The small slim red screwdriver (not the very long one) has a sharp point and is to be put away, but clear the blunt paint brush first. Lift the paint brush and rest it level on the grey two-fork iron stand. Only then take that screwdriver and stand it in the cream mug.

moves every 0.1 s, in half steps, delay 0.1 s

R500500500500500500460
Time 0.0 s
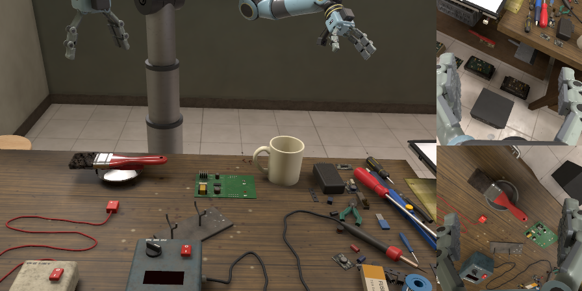C530 R435574475501600500571499570104e358509496 L603592547522549416408481465104e536581652

R502502498498508500460
R504508494496522498460
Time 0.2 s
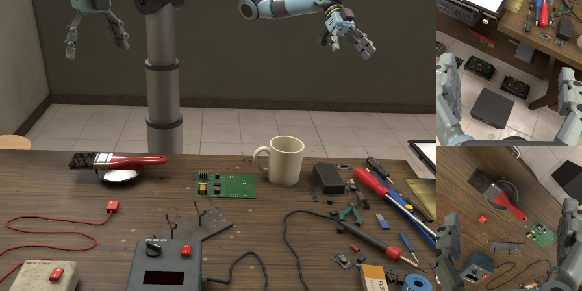C530 R436574475501600500571499570100e358509496 L603592547522549416408481465104e536581652

R506514490492538496467
R508518486490550496500
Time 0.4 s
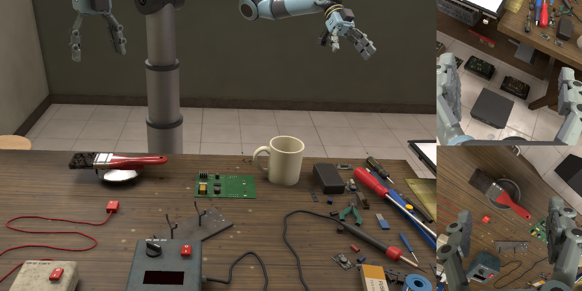C530 R436575474502600498578500563076e358514496 L603592547522549416408481465104e536581651

R510520486490556496500
R512522484490558494500
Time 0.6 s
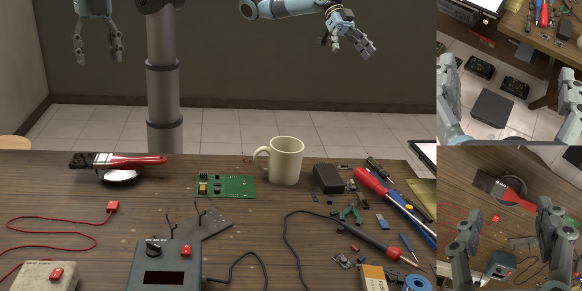C530 R437577473502600495588500547062e359518497 L603592547522549416408481465104e536581651

R510522482488558494500
R510522484488558494500
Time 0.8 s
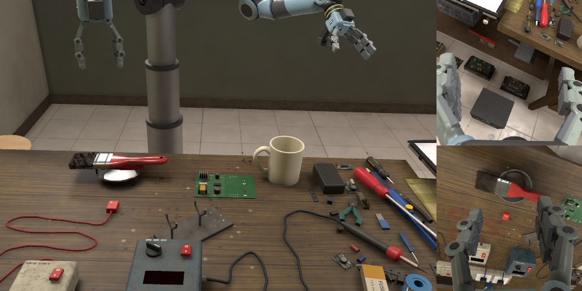C530 R438580471503600491596500528062e360528499 L603592547522549416408481465104e536581651

R510520486490558492500
R510520486492558490500
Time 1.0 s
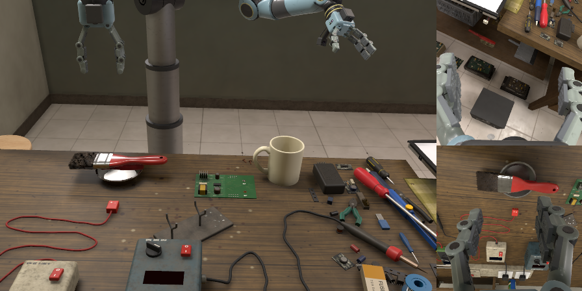C530 R439582469503599487600498508062e362535501 L603592547522549416408481465104e536581651

R510520484492558490500
R510520484492558490500
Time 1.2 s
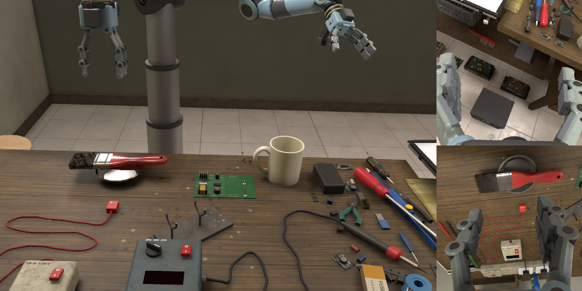C530 R440584468503599483599495487062e364540502 L603592547522549416408481465104e536581651

R510520486492558490500
R508520486492558490500
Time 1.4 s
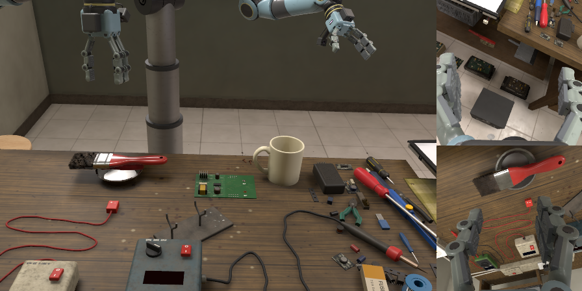C530 R441586466503598480594491467062e366546504 L603592547522549416408481465104e536581651

R508520486492558490500
R508520486494558490500
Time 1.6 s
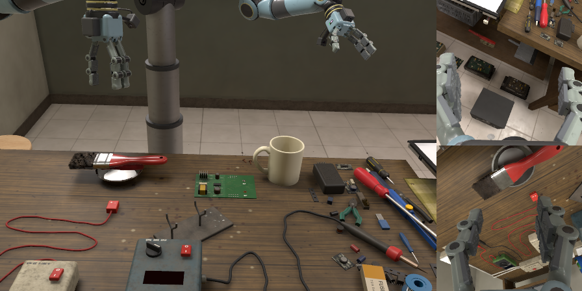C530 R442589464501597477582486445062e370554507 L603592547522549416408481465104e536581651

R510520486494560488500
R510520486494560488500
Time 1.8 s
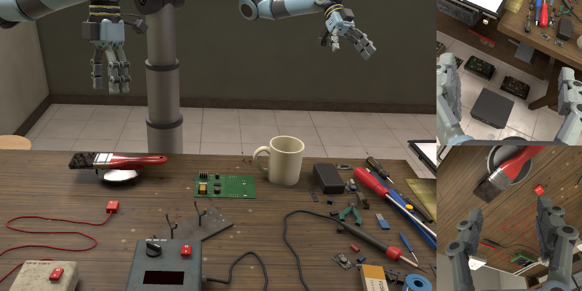C530 R443590463500597476572483433062e372556508 L603592547522549416408481465104e536581651

R510520486494558490500
R508520486496558490500
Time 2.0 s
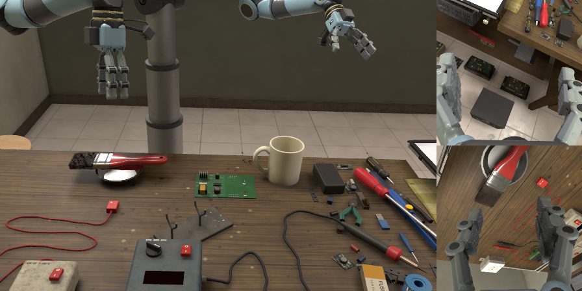C530 R444592461499597474555479419062e376561510 L603592547522549416408481465104e536581651

R508520486496558490500
R508520486496556490500
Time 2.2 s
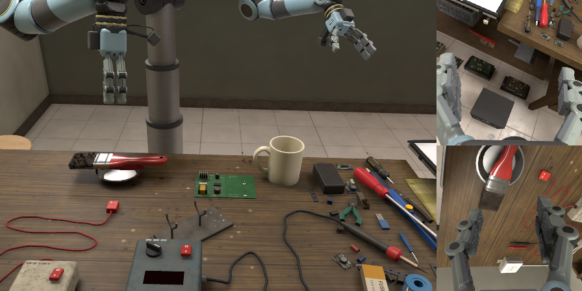C530 R445595460497596473537476410062e380565512 L603592547522549416408481465104e536581651

R508518488496550490500
R506514492496542492500
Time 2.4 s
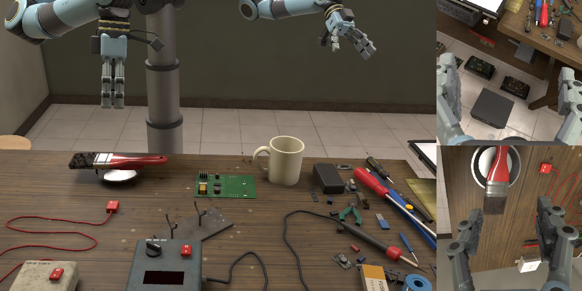C530 R446597458495596473517474405062e384568513 L603592547522549416408481465104e536581651

R504508494496528496500
R502504498498514498500
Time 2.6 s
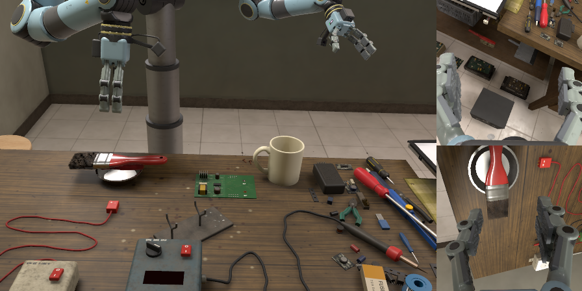C530 R446598458494596473503473404062e387570514 L603592547522549416408481465104e536581651

hold
hold
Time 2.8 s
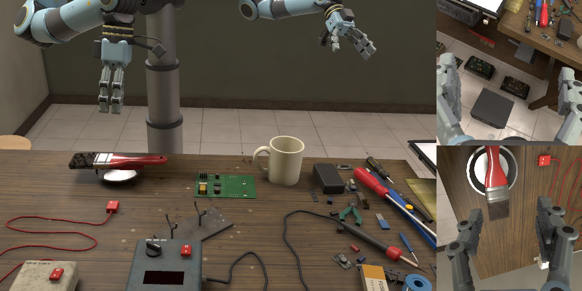C530 R447598457493596473500473404062e388571515 L603592547522549416408481465104e536581651

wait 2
R500500500
R500510500e500510500 L500510500e500512500
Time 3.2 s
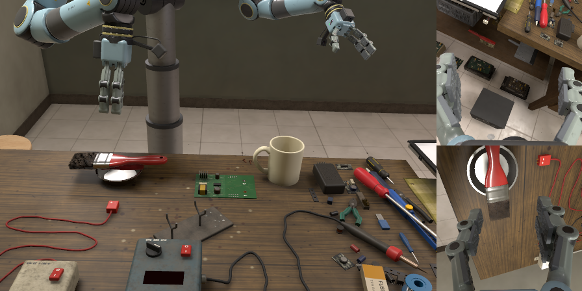C530 R447598457493596473500473404062e388570515 L603592547522549416408481465104e536581651

R500528500e500528500 L500528500e500528500
R500544502e500542502 L498544500e498542500
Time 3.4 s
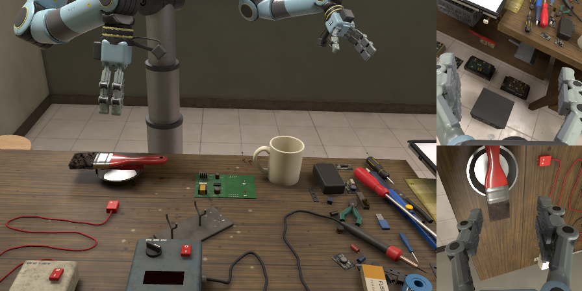C530 R447600457493596473500473404062e388571515 L603593547522549416408481465104e536581651

R500552500e500546504 L498552500e498546500
R500550500e500546504 L500550502e498544500
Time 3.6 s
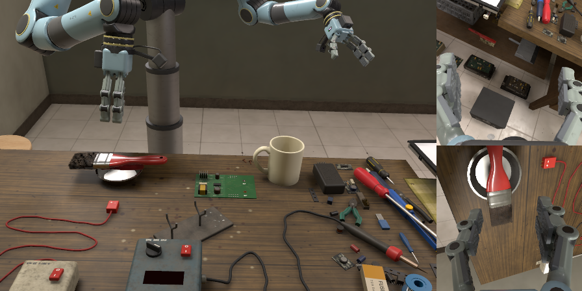C530 R447605457493596473500473404062e388575515 L603598547522549416408481465104e536585651

R500544500e500544502 L500546502e500544500
R500532500e498540494 L500532502e504542502
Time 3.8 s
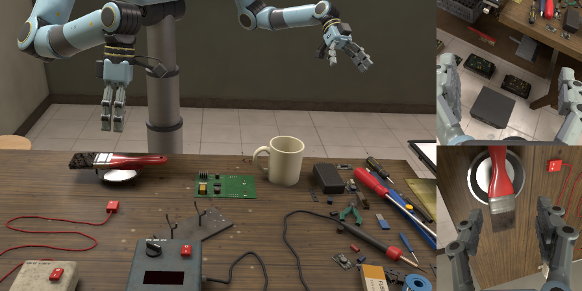C530 R447610457493596473500473404062e388580516 L603603547522549416408481465104e536590651

Re498524492 L500516500e504528500
L500502500
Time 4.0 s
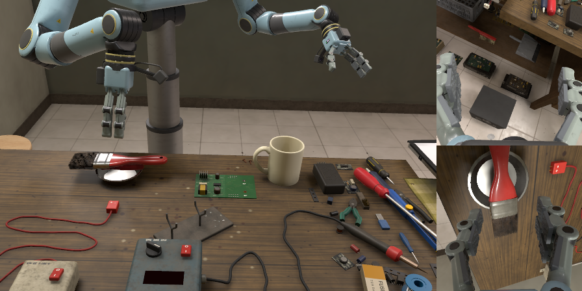C530 R447614457493596473500473404062e388584515 L603607547522549416408481465104e536594652

hold
hold
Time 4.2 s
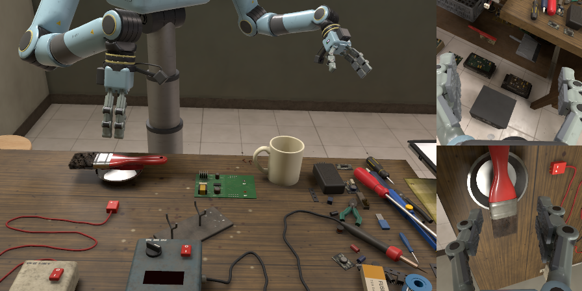C530 R447613457493596473500472404062e388585514 L603606547522549416408481465104e536596652

hold
R488520500
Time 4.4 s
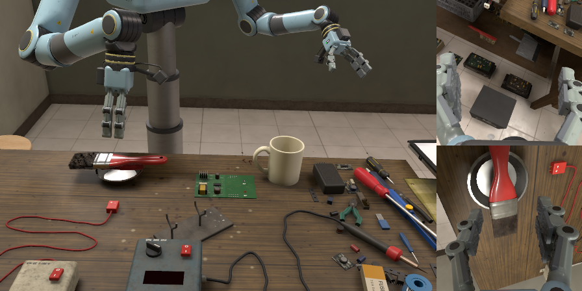C530 R447613457493596473500473404062e388585515 L603607547522549416408481465104e536596652

R478538500
R468552498
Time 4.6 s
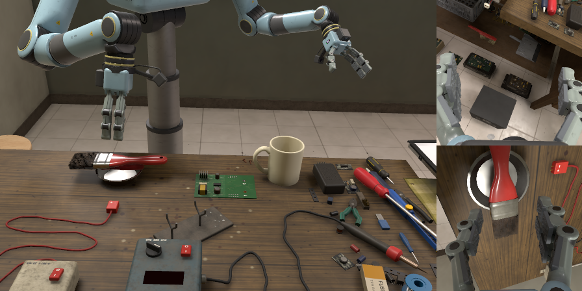C530 R445616457493596473500473404062e387585515 L603607547522549416408481465104e536596652

R468556498
R474552496
